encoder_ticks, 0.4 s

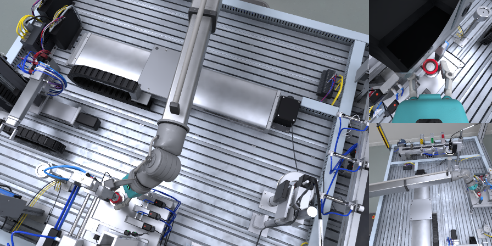R joints 83 306 306 -44 -62 64, 67 -1190 993, -56 -54 -63, -70 71 1, 37. Torso joints 615. Camera 312 -1224 1877, -15 32 -94, 94 35 -3
2997,306,306,1542,1347,2773,37,615

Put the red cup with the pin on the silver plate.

2997,306,306,1543,1347,2773,0,615
